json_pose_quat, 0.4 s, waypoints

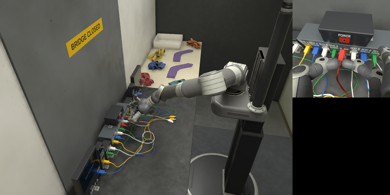R 649 190 126, 74 17 -66, 17 -98 -7, 5, tips 0 -17 159, 30 96 176, 0 12 161, -30 95 176. Camera 225 1206 1047, 24 -78 -58, -96 -27 -3
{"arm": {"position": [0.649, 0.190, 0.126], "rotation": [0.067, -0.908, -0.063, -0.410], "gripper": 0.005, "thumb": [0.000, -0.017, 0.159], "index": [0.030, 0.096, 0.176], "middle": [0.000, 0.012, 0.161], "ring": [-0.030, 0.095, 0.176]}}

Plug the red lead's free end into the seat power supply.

{"arm": {"position": [0.652, 0.191, 0.123], "rotation": [0.066, -0.905, -0.065, -0.416], "gripper": 0.000, "thumb": [0.000, -0.005, 0.151], "index": [0.030, 0.091, 0.177], "middle": [0.000, -0.007, 0.149], "ring": [-0.030, 0.089, 0.178]}}
